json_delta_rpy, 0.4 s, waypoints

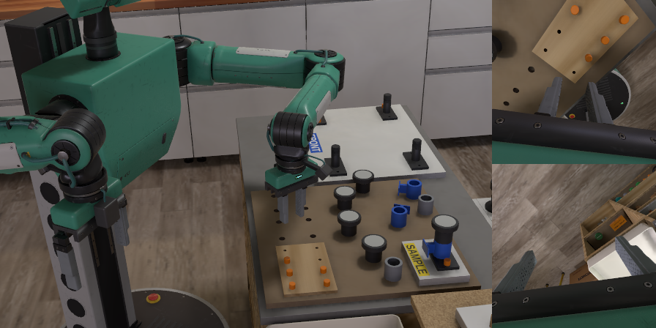R 424 -512 331, 0 0 -100, 0 100 0, 110. L 526 -9 135, -1 0 -100, -48 -88 1, 34. Base. Camera 1037 -1128 942, -42 77 -48, 89 46 -5

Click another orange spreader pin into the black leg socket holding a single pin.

{"right": {"position": {"x": 0.1, "y": 0.1, "z": -0.1}, "rotation": {"roll": 0.0, "pitch": -0.1, "yaw": 0.0}}, "left": {"position": {"x": 0.9, "y": -32.1, "z": -55.6}, "rotation": {"roll": -0.3, "pitch": -0.2, "yaw": 0.0}}}
